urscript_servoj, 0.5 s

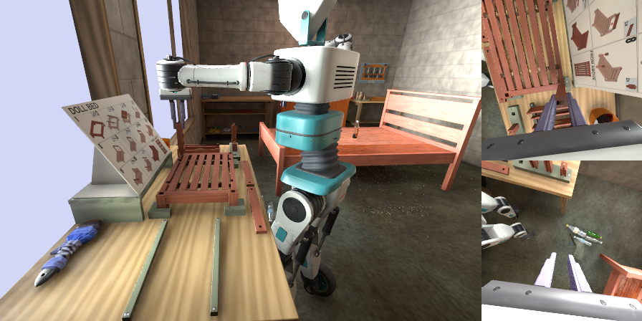R joints -26 125 22 105 -61 75 -28, 419 -380 254, 0 0 -100, 80 -60 0, 30. L joints 90 47 -83 83 -91 98 -7, 527 300 205, -1 0 -100, 68 73 0, 25. Torso joints 396. Base. Camera -372 832 425, 64 -67 -36, -72 -69 1
servoj([-0.4497, 2.1842, 0.3869, 1.8269, -1.0663, 1.3134, -0.4843]) # right
rq_move(195) # right
servoj([1.5765, 0.8269, -1.4418, 1.4465, -1.5819, 1.7094, -0.1264]) # left
rq_move(204) # left
set_torso([0.396])
set_base([0.000, 0.000, 0.0000])

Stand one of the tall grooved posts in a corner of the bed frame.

servoj([-0.4507, 2.1850, 0.3874, 1.8262, -1.0659, 1.3131, -0.4843]) # right
servoj([1.5475, 0.8312, -1.4500, 1.4529, -1.5973, 1.6772, -0.1251]) # left
rq_move(255) # left
set_base([0.000, 0.000, 0.0002])
